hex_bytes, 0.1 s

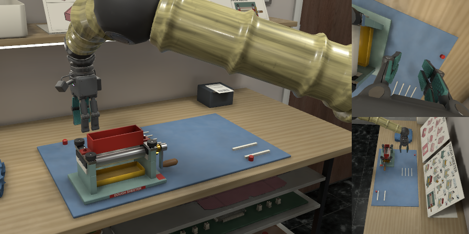R -254 437 1056, 1 100 0, -55 0 83, 54. Base. Camera 562, 1 37 93, 100 -3 0

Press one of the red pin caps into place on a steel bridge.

81D8F78B07EF7FB7E8843800800800
